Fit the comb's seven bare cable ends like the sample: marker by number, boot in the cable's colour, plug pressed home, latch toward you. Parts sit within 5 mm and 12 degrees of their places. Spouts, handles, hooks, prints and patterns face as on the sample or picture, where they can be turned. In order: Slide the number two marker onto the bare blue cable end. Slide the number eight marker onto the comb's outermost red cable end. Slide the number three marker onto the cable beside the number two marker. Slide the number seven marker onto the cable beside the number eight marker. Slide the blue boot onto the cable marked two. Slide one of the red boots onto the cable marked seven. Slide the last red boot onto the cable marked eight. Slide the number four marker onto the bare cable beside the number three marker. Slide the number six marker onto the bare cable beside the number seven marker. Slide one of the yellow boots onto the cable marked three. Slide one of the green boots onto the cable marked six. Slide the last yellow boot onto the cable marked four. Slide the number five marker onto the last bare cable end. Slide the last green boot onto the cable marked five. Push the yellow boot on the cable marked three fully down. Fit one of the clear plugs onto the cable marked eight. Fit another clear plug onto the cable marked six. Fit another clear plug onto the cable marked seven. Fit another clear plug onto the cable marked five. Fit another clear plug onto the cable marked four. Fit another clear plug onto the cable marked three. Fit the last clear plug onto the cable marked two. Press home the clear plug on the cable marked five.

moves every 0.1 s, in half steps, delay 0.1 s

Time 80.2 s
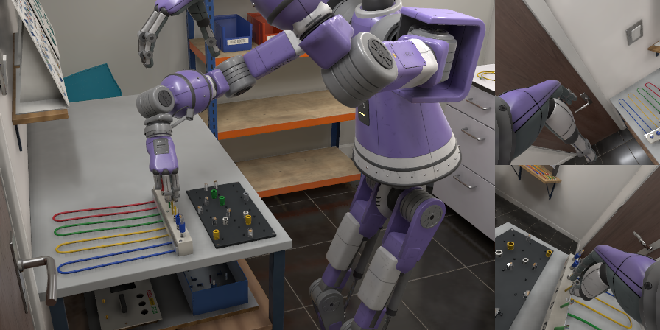C527 R452674555500600500520500402007t515536625i524558625m506557625r489543555e489628635 L471571492500600500594500535096t515512623i521394624m504394625r487393622e543574479

Rt500495500i499506500m500507500r500499505
Ri499504500m500505500r501498508
Rm500502500r501498506
R500500500500506500500r500499505
R500500500500530500500r500500503
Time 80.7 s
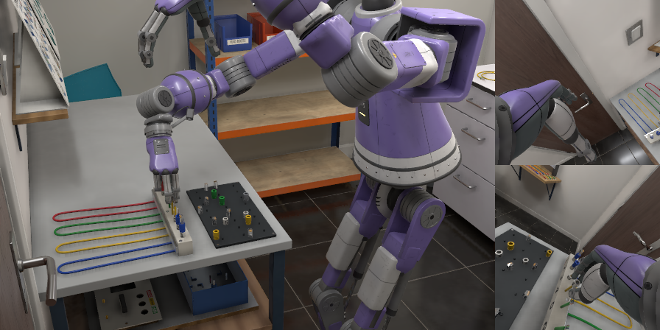C527 R452674555500600500519500402018t515530625i523563625m506564625r490540563e489628635 L471571492500600500594500535096t515512623i521394624m504394625r487393622e543574479

R500500500500554500500
R502498501500566500500
R502498501500568500500r500500501
R501500498500570500500
R501498498500564500500t500504500i500497500m500497500
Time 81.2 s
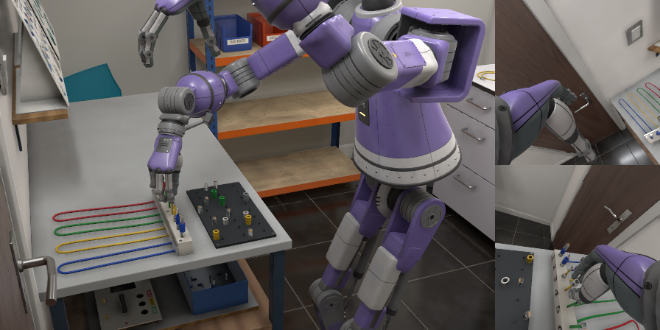C527 R452673555500600500467500406019t515530625i523563625m506564625r490540566e493632643 L471571492500600500594500535096t515512623i521394624m504394625r487393622e543574479

R500498500499540502500t500506500i500495500m500495500
R500500500499516502500t500506500i500495500m500495500
Rt500506500i500495500m500495500
Rt500506500i500494500m500495500
Rt500501500i500499500m500495500
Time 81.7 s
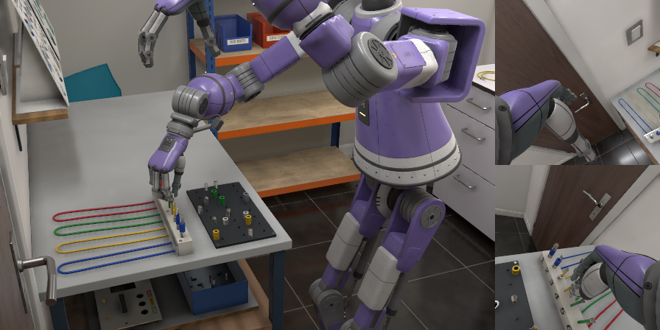C527 R452673555500600500444499417007t515536625i524558626m506558625r490540566e495635643 L471571492500600500594500535096t515512623i521394624m504394625r487393622e543574479

Rt500500499m500495500
Rt501507498i499496499m500499499
Rt501512497i499493498m500498498r500500498
Rt501514497i499492498m500497498r500500497
Rm500496498
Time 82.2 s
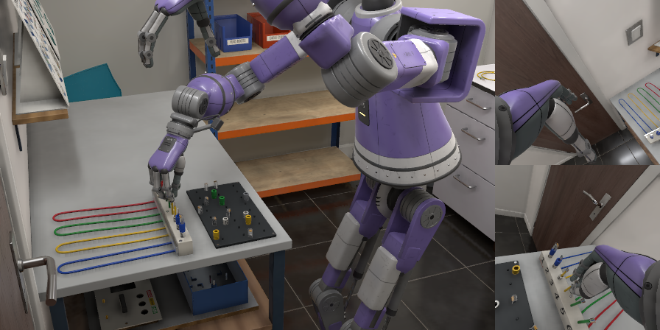C527 R452673555500600500444500417004t515538625i524557626m506556625r490540565e495635643 L471571492500600500594500535096t515512623i521394624m504394625r487393622e543574479

Rt501512496r500500497
Rr500500497
hold
Rr500500497
R500502500500502500500
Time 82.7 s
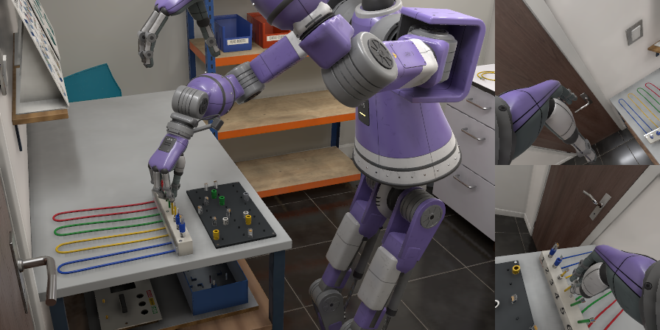C527 R452673555500600500444500417003t515538625i524557626m507555625r490540561e495635643 L471571492500600500594500535096t515512623i521394624m504394625r487393622e543574479

R500516500500514500500
R500530500501528498500r500501497
R500542500501534498500t502513496
R500546500500534500500t503514495i498492497m499495497
R500542500500522500500t503515495r500501499
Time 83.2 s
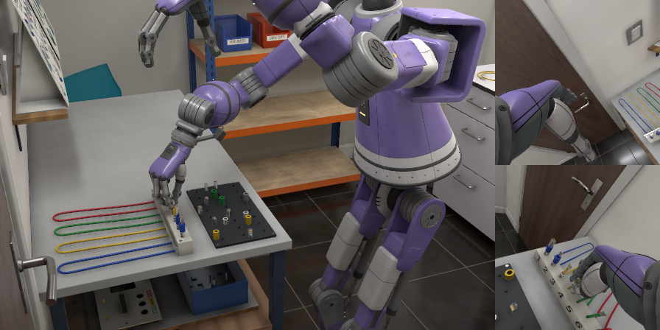C527 R452678555500600500431500427002t514538625i524556626m507555625r490541557e498639641 L471571492500600500594500535096t515512623i521394624m504394625r487393622e543574479

R500532500r500502499
R500518500m500496499
Rm500498500
hold
hold
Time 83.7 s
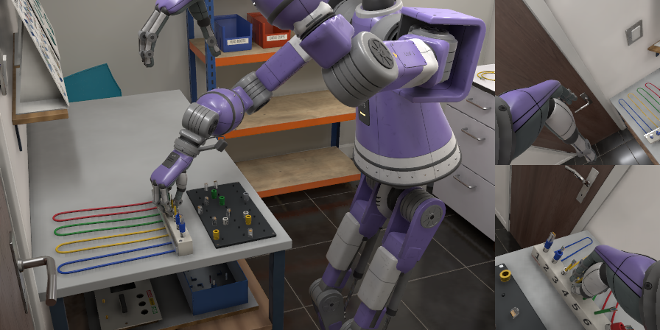C527 R453683555500600500425500434000t514539625i524556626m506553624r490543556e500642640 L471571492500600500594500535096t515512623i521394624m504394625r487393622e543574479

R500506500t502507498i499496499m500499500
R500504500t501500500i500500501m500499500
R500502500t500499500i500501500m500501500
R500498500t500499500i500502500m500502500e493494502
R500484500t500498499i500503499m500503499
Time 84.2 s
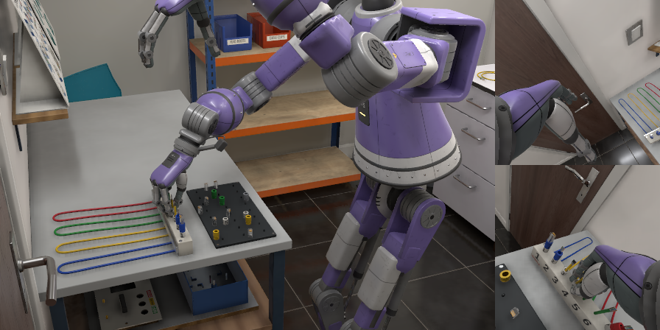C527 R453683555500600500424500434003t514537625i525557627m506554625r490543556e500642640 L471571492500600500594500535096t515512623i521394624m504394625r487393622e543574479

R500464500t500498500i500503500m500503500
R504436501t501493499i499506499m500508500r500498504
R515426504500504500500t501494500i499504500m501506501r500497506
R542448508500526500500t501496500i499502500r500498507
R573488515501550498500r500499506
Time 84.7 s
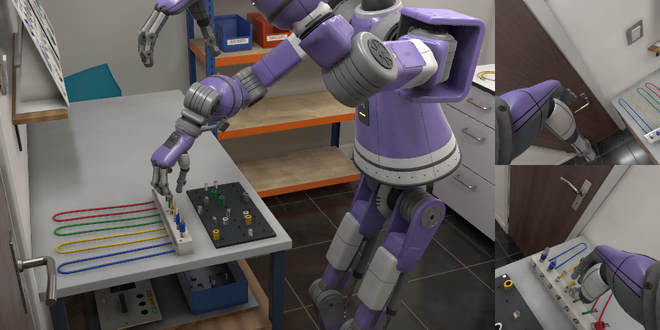C527 R455669556499600500422499438017t514531624i524564626m506562625r490541560e497638641 L471571492500600500594500535096t515512623i521394624m504394625r487393622e543574479

R587510516501560498500i500499499r500500504
R589518518500562500500r500500503
R589524518500564500500e549544465
R586526515501562498500e548540459
R575524512503556500500e563544453
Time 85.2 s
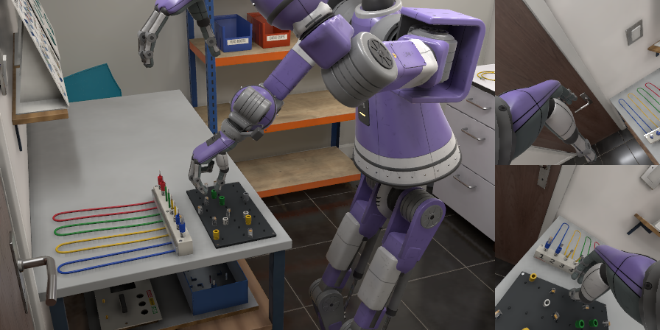C527 R475672560500600499402500482017t515531625i524563625m507562625r490541566e508649636 L471571492500600500594500535096t515512623i521394624m504394625r487393622e543574479

R565522509500546500500e623566437
R558520511501542498500e660568429
R553520514504536498500e639542440
R541514510503528500500e595518459
R522510505502516501500e552508477
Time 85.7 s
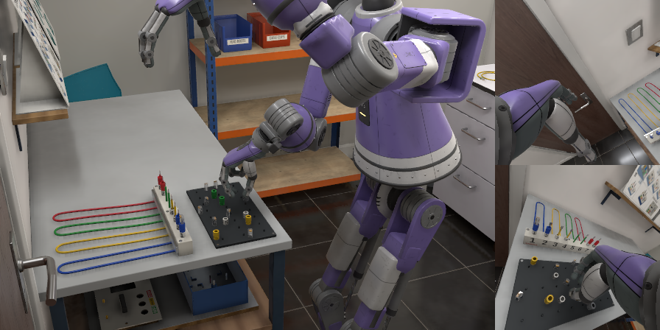C527 R493677564500600499404501527017t515531625i524563625m507562625r490541566e538662622 L471571492500600500594500535096t515512623i521394624m504394625r487393622e543574479

hold
hold
hold
R504516498
R507534495
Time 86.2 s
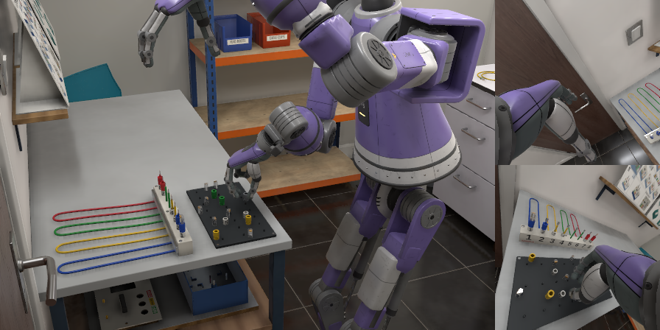C527 R495678564500600500405500532017t515531625i524563625m507562625r490541566e544664619 L471571492500600500594500535096t515512623i521394624m504394625r487393622e543574479

R506546492
R505550494
R504540495
R501526498t500503500i500499500m500497500
Rt500506500i500496500m500495500
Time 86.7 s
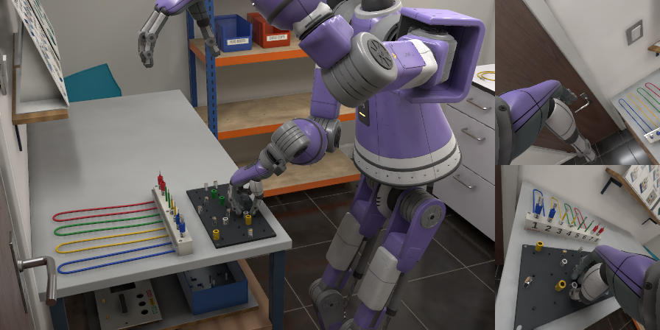C527 R496689563500600500405500532017t515531625i524563625m507562625r490541566e548664621 L471571492500600500594500535096t515512623i521394624m504394625r487393622e543574479

R502504501
Rt500505500i500496500m500495500
Rt500505500i500496500m500495500
Rt501500500i500496500m500495500
Rt501503499i499500500m500499499
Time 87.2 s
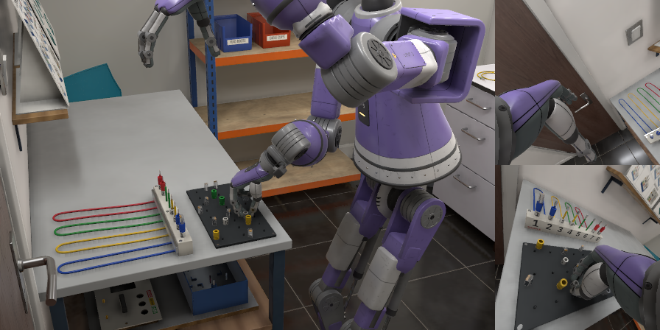C527 R497691563500600500405500532006t515536625i524558625m507556626r490541566e549664622 L471571492500600500594500535096t515512623i521394624m504394625r487393622e543574479

Rt501508497i499499499m499498498r500500498
R500498500t500512496i499498499r500500497
R500482500t500510497m500497499
R496462499500496500500t499507498i499496499r500500497
R480442502501474498500t499504499r500500497e461496510
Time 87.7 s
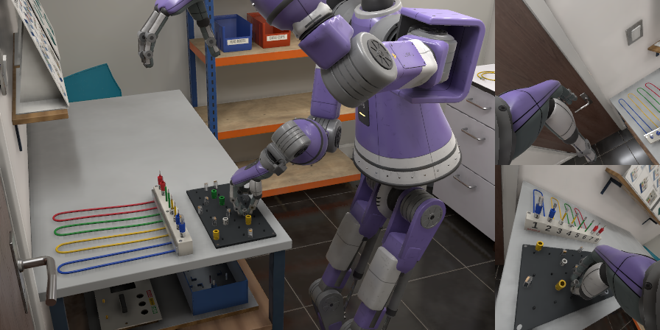C527 R497688563500600500405500531004t516539624i524559626m506556626r490541563e549664622 L471571492500600500594500535096t515512623i521394624m504394625r487393622e543574479

R461432507501450498500e439492531
R439446512500440500500i500497499r500501497e429488546
R419462514500436500500t500507498i500497499e421482557
R411472515500434500500m499496498r500501498e413474566
R409474517498434499500t500508498i499496499r500501498e416464566
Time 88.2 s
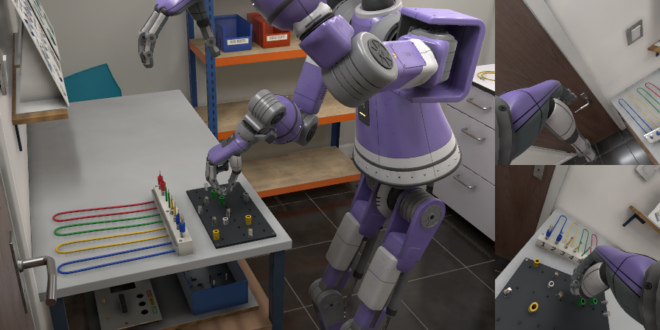C527 R481674565500600501402500482004t515538624i524558625m507556626r490542559e532662630 L471571492500600500594500535096t515512623i521394624m504394625r487393622e543574479

R408476518498434499500r500501498
R407476517497434500500t499508497m500496498r500501498
R405484516498434499500i499496498
R409492517498438499500
R426498515497454500500
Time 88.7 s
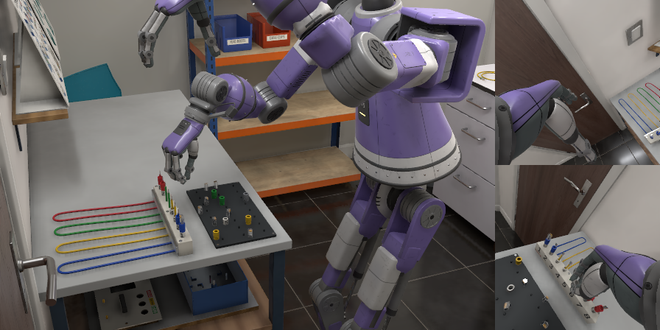C527 R459669569501600501426501432003t515539624i524558625m506556625r490543556e511650644 L471571492500600500594500535096t515512623i521394624m504394625r487393622e543574479

R447502511497470500500
R473502504499486502500
hold
R500502500500500500500
hold
Rt500509497i499496499m500495498
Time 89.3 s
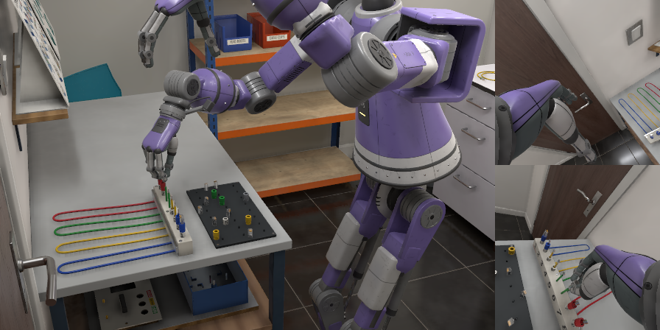C527 R447668571500600500446500416003t515538624i524558625m506556625r490543556e503643646 L471571492500600500594500535096t515512623i521394624m504394625r487393622e543574479

R502504501t500511496i499495498m500494497
R502508501
R500510500i499494498
R500512500
R500512500
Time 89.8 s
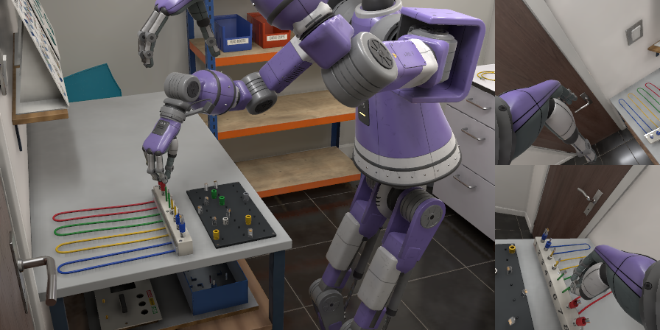C527 R447670571500600500446500416003t515539624i524558625m506555625r490543556e504644646 L471571492500600500594500535096t515512623i521394624m504394625r487393622e543574479

R500512500
hold
hold
hold
R500518500500490500500
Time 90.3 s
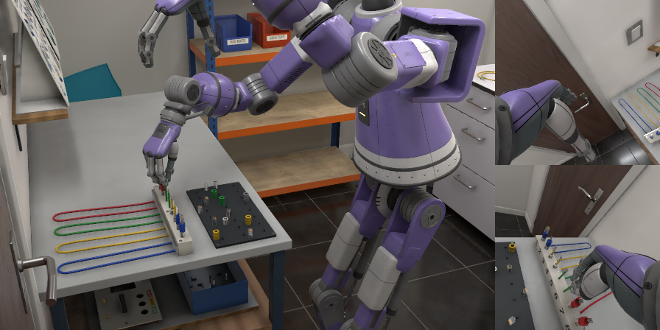C527 R447672571500600500446500416003t515539624i524557625m506555625r490543556e505644646 L471571492500600500594500535096t515512623i521394624m504394625r487393622e543574479

R500536500500480500500
R500548500500476500500
R500550500500476500500
R500544500500484500500
R500532500
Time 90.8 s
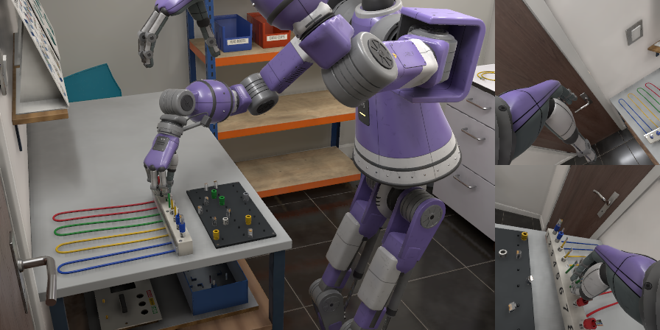C527 R447681571500600500461500408003t515539624i524557625m506555625r490543556e505644646 L471571492500600500594500535096t515512623i521394624m504394625r487393622e543574479

R500518500
hold
R500506500501500498500
hold
Rt500508498i499496499m500496499
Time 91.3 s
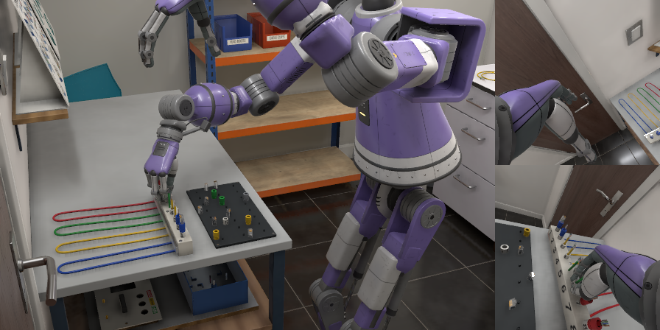C527 R447684571500600500462500407003t515539624i524557625m506555625r490543556e505645646 L471571492500600500594500535096t515512623i521394624m504394625r487393622e543574479

Rt500503499i500499499m500499499
R500504500t500499500i500501500m500501500
R502502501t500499500i500502500m500501500
R502496501t500498500i500502500m500502500
R500480500t500498500i500503500m500502500
R501458498t500496500i500504500m500504500
R509434495500494500500t500497500i500503500
R522426489500484500500t500497500i500501500m500503500r500498504
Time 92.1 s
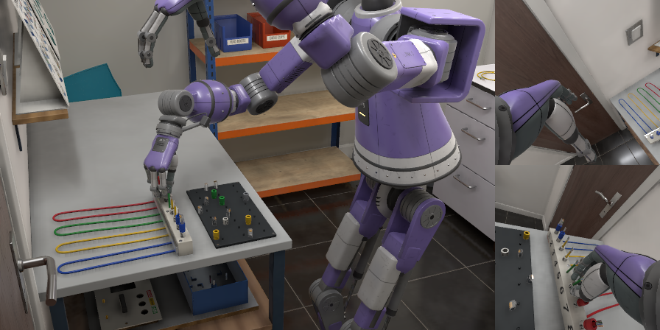C527 R447681571500600500462500407009t514536624i524561625m506558625r490543556e504644646 L471571492500600500594500535096t515512623i521394624m504394625r487393622e543574479

R545452480500460500500i500499500r500498505
R564484472500440500500m500501500r500498506
R570508467498432499500t501499500i500500501r500499505
R572516465498428499500r500500504
R570522467501428498500r500500503
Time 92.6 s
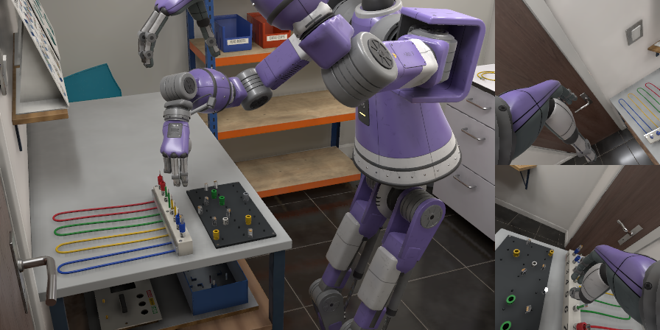C527 R460669565499600500502500400015t514532624i524562625m506562625r490540563e500641645 L471571492500600500594500535096t515512623i521394624m504394625r487393622e543574479

R570524467501430498500r500500502
R568528467498432499500
R564528469498434499500
R555524473500442500500
R542516480500456500500
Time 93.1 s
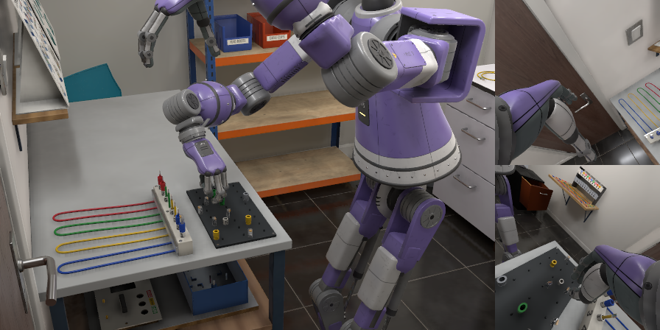C527 R479676557500600500563500422016t515532624i524562626m506562625r490540566e499640634 L471571492500600500594500535096t515512623i521394624m504394625r487393622e543574479

R524508489500474500500
R507504498
hold
hold
R484492500501520498500
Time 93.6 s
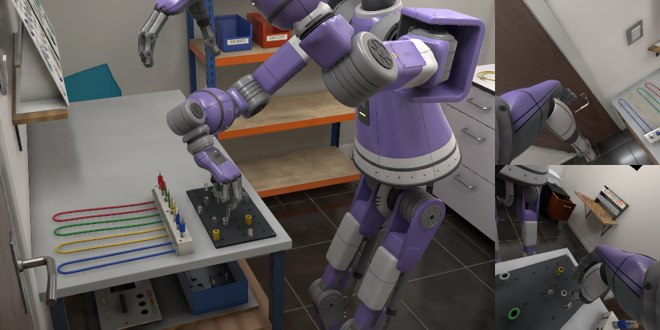C527 R485679554500600500578500437016t515532624i524562626m506562625r490540566e498640629 L471571492500600500594500535096t515512623i521394624m504394625r487393622e543574479

R469484500500540500500
R458480502500554500500
R451476504500562500500
R446474503500566500500
R448476501500566500500
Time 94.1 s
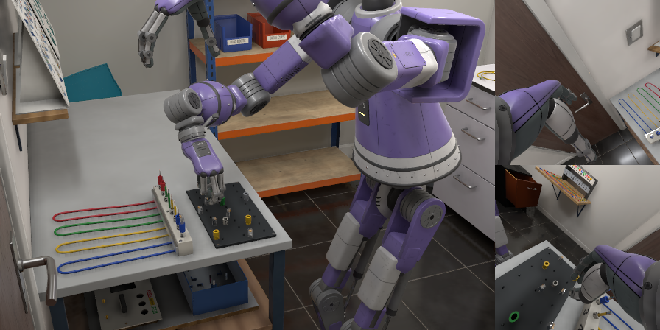C527 R475673554500600500544500410016t515532624i524562626m506562625r490540566e499641634 L471571492500600500594500535096t515512623i521394624m504394625r487393622e543574479

R448480501500564500500
R445482502499566502500
R442488502499568502500
R443494503500566500500
R452496502500556500500
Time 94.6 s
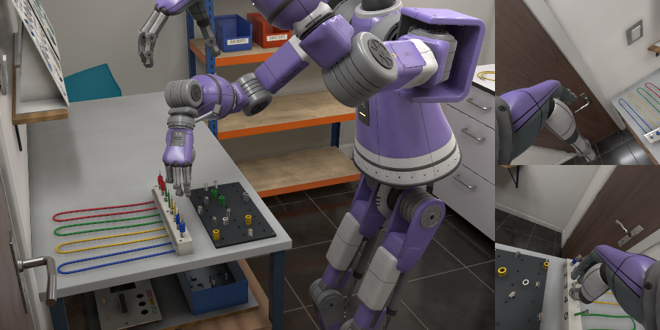C527 R461669555500600500489500401016t515532624i524562626m506562625r490540566e500642638 L471571492500600500594500535096t515512623i521394624m504394625r487393622e543574479

R460500501502544501500
R477508500502526501500
R493516499
R500532500
R500542500
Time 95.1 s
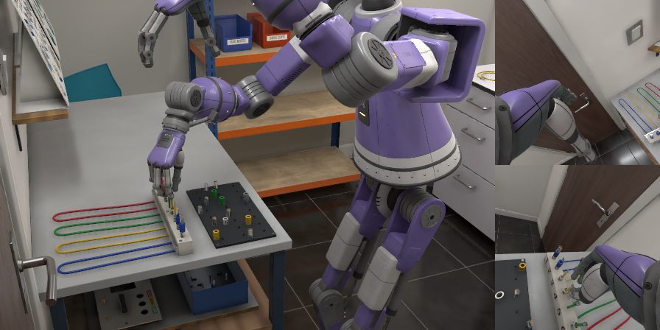C527 R453671555500600500457500410016t515532624i524562626m506562625r490540566e501643636 L471571492500600500594500535096t515512623i521394624m504394625r487393622e543574479

R502548501
R502546501
R500536500
R501522498t500502500i500496499m500498500
R501510498t500504500i500494499m500495500
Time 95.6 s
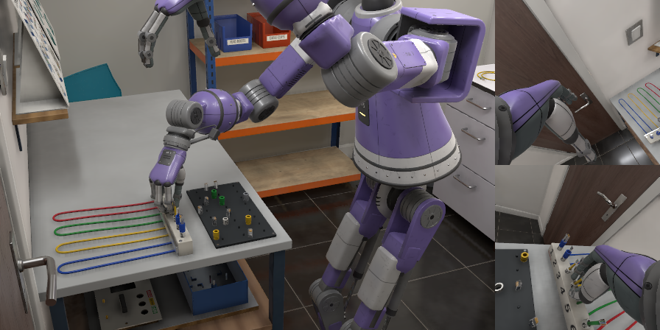C527 R452682555500600501457501410015t515532624i524562626m506562625r490540566e504646636 L471571492500600500594500535096t515512623i521394624m504394625r487393622e543574479

R500502500i500494500
Rt500504500i500496500m500495500
Rt500504500i500499500m500499500
Rt500504500i499501500
Rt500503499i499497499m500498499
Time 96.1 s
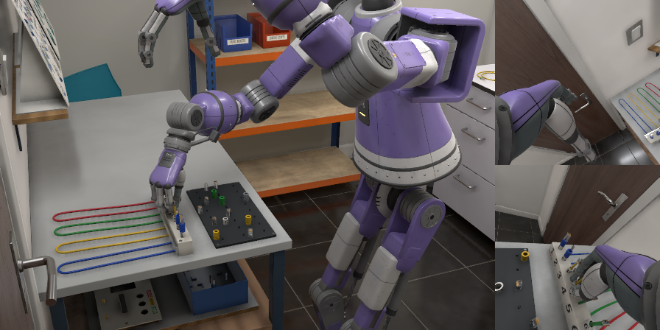C527 R453683555500600500457500410006t515536624i524557626m506557626r490540566e505646636 L471571492500600500594500535096t515512623i521394624m504394625r487393622e543574479

Rt500507497i499494498m500495498r500500498
Rt501510496i499491497m499493497r500500497
R500494500
R500486500t501510497i498493498r500500497
R500476500t501508497i498494498m500496498r500500497
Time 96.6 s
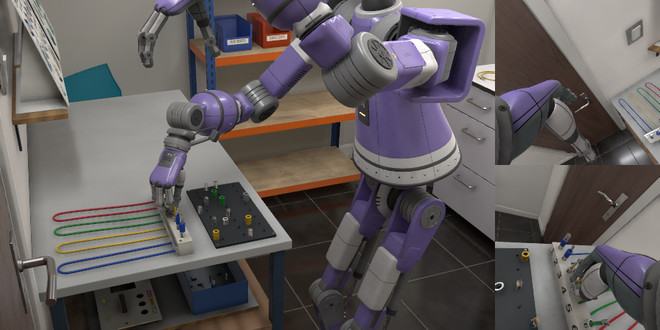C527 R453682555500600501457501410003t515538624i525556625m506556625r490540563e505646636 L471571492500600500594500535096t515512623i521394624m504394625r487393622e543574479

R500468500t501510497m500495498
R500472500i498493498r500500497
R500478500
Rr500501497
hold
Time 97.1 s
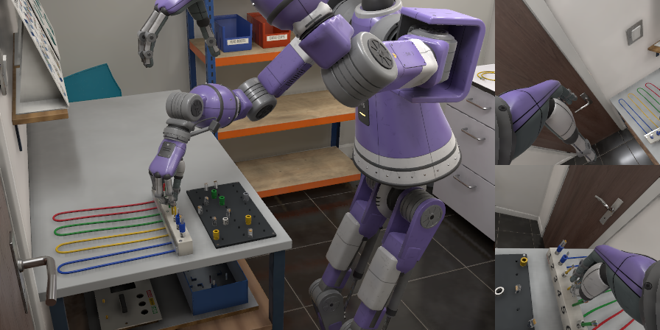C527 R453676555500600500457500410003t515538624i524556626m506555625r490540559e503645636 L471571492500600500594500535096t515512623i521394624m504394625r487393622e543574479

hold
R500508500500516500500m500496498r500501499
R500520500500534500500
R500528500500542500500e534530486
R500534500500542500500r500501499
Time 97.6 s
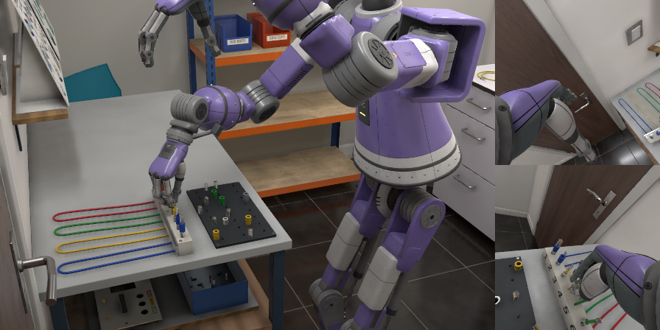C527 R453677555500600500447500415003t515538624i524556626m506555625r490542557e505646635 L471571492500600500594500535096t515512623i521394624m504394625r487393622e543574479

R502536501500528500500
R502530501
R500520500
R500512500501502498500
hold
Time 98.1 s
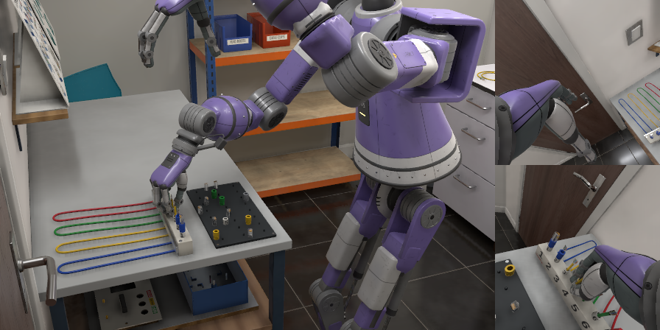C527 R453684555500600499431500428003t515537624i524555626m506555625r490543556e510651633 L471571492500600500594500535096t515512623i521394624m504394625r487393622e543574479

hold
Rt500508497i499495498m500498499
R500506503t500503499i500499499m500499499
R500502503t500499500i500501500m500501500
R502498501i500501500m500501500
R500488500t500498500i500502500m500502500
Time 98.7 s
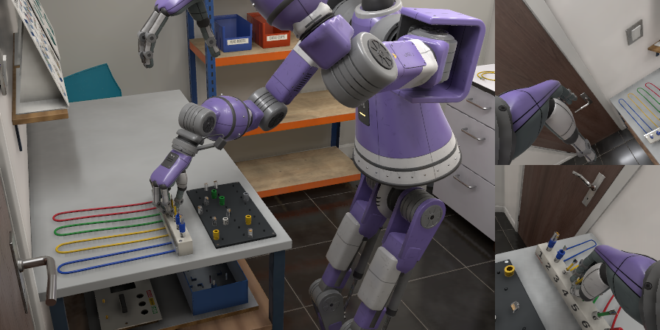C527 R453683555501600500430500428005t515536624i524556626m506556625r490543556e510651633 L471571492500600500594500535096t515512623i521394624m504394625r487393622e543574479

R500472500t500498500i500502500m500502500
R500450500t500496500i500506500m500505500r500499502
R500438500r500499505
R499446502i500503499r500497506
R499462502r500498506
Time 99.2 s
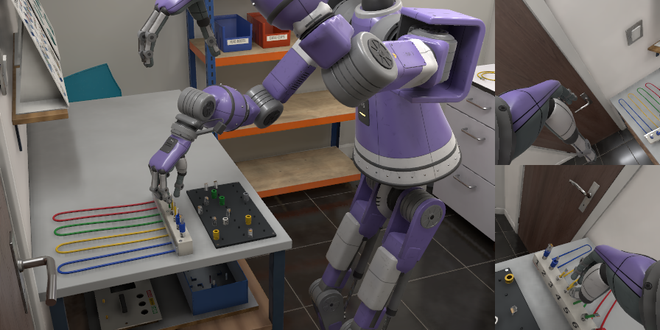C527 R453674555500600500430500428014t515533624i524562626m506561625r490542558e507648632 L471571492500600500594500535096t515512623i521394624m504394625r487393622e543574479

R500482500r500499505
Rr500500504
hold
hold
R518500499
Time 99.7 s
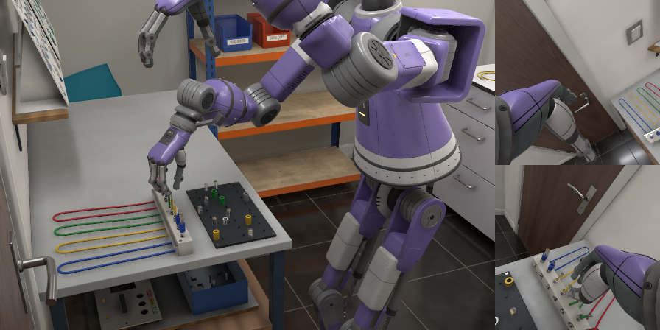C527 R453669555501600500430500428015t515532624i524562625m506562625r490540566e506647632 L471571492500600500594500535096t515512623i521394624m504394625r487393622e543574479

R542502498500498500500
R572508499500496500500
R594512499500496500500
R601518499500496500500
R607524499500496500500
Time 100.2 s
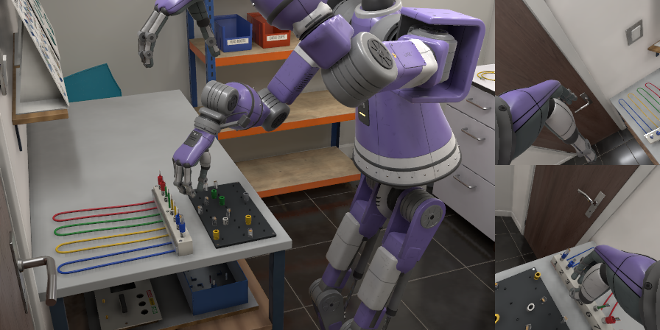C527 R470670555500600500432500427015t515532624i524562625m506562625r490540566e512652635 L471571492500600500594500535096t515512623i521394624m504394625r487393622e543574479

R604528499500496500500
R597528498501496498500
R578522499501496498500
R551514497
R524508499
